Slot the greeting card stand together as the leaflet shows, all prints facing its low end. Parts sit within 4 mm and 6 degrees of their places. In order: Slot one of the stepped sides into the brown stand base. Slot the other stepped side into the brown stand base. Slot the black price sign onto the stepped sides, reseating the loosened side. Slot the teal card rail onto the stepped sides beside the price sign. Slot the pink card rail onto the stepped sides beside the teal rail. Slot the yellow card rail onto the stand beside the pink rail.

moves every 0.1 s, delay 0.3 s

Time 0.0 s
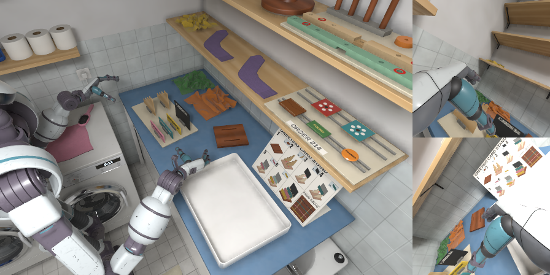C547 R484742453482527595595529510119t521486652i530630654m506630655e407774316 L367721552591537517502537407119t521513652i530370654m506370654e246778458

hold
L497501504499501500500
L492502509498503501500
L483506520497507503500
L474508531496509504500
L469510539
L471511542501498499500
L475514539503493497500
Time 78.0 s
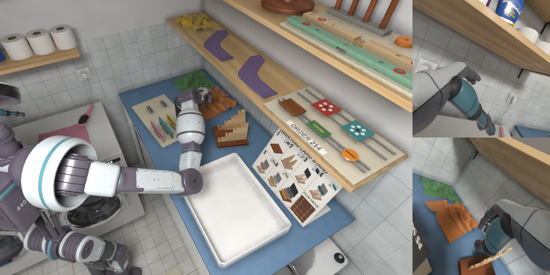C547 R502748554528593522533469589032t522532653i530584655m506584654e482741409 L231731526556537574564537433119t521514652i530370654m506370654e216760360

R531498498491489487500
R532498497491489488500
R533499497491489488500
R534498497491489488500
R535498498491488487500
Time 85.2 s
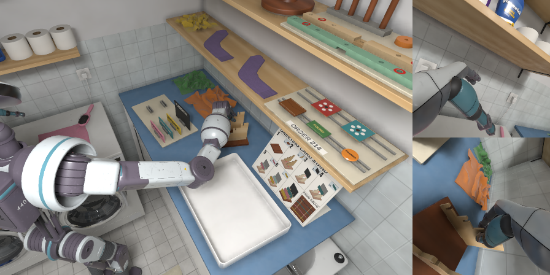C547 R543775551559580511477504597000t523549653i530570654m506568654e492726410 L231731525556537574564537433119t521514652i530370654m506370654e216760360

R500501500t495486499i500509500m500510499
Rt496488498i499509500m501510499
R500501500t497488498i498509500m502510499
Rt497485499i499509499m501512500
Rt497492501i501509500m499510502
Rt498497502i501506501m498506502
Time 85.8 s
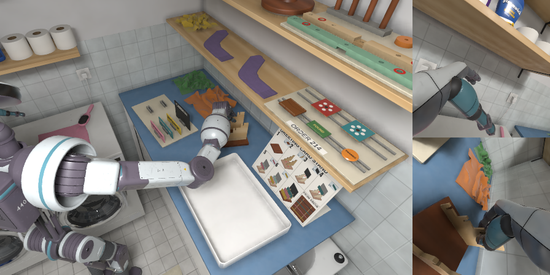C547 R543775551559580511477504597011t521543652i530575654m506574652e492726411 L231731525556538574564537433119t521514652i530370654m506370654e216760360

hold
hold
hold
Rt499501500
hold
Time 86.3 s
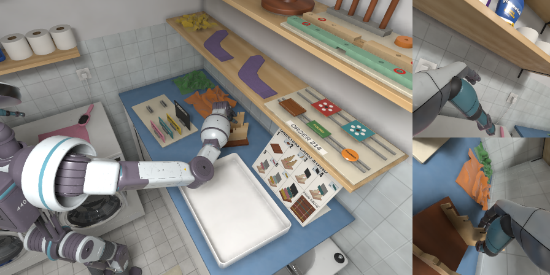C547 R543775551559580511477504597033t518532653i529586655m506586654e492726410 L231731526556537574564537433119t521514652i530370654m506370654e216760360

hold
R498492500
R495483499501500501500
R489471499505501502500
R483467499509502504500
R475471501514503506500
R469481503516505507500
R465491506517506507500
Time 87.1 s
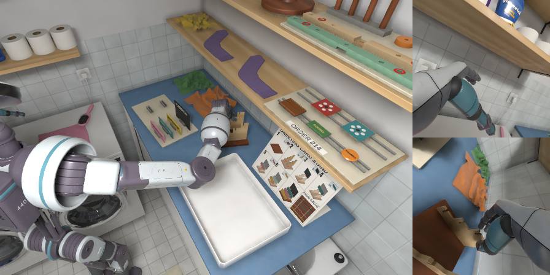C547 R540767551558580514478499597032t517533653i529586655m506586654e494725406 L231731526556537574564537433119t521514652i530370654m506370654e216760360

R465493508517506507500
R467493508516508507500
R467493508516509507500
R468493507515510508500
R469492506513511509500
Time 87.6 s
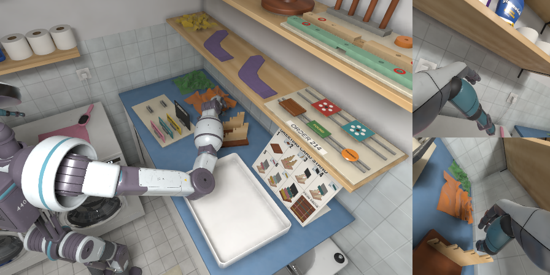C547 R523758553550581532489469595032t517533653i529586655m506586654e490737398 L231731526556538574564537433119t521514652i530370654m506370654e216760360

R470490507511512511500
R470491507510512512500
R471491506508512513500
R473491505507511514500
R474490504506510515500e470515518
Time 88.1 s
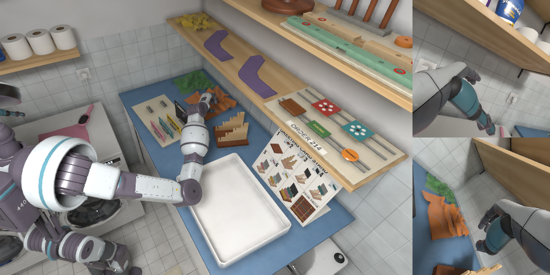C547 R507754557542580542514449585032t517533653i529586655m506586654e473755402 L231731525556537574564537433119t521514652i530370654m506370654e216760360

R475490504504509516500e473512518
R477490503503508517500e474510520
R477492503503508518500e475509519
R478491502503507518500e477507517
R478491501503506518500
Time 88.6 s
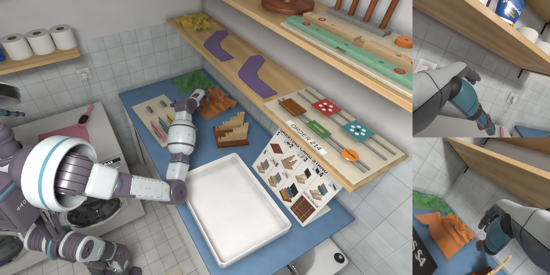C547 R493748559527585544543448574032t517533653i529586655m506586654e457763411 L231730525556537574564537433119t521514652i530370654m506370654e216760360

R478495500503504518500
R478495500503504518500
R478497499503503518500
R477500498503503519500
R479506497504502519500
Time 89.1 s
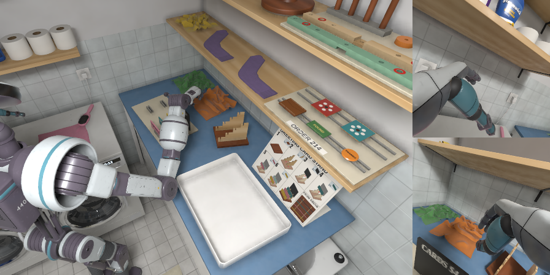C547 R480745559502588548565462566032t517533653i529586655m506586654e445767418 L231731526556538574564537433119t521514652i530370654m506370654e216760360

R480512497504502519500
R486521496505502518500
R492525497505502517500
R497524498503501512500
R499518499502500506500
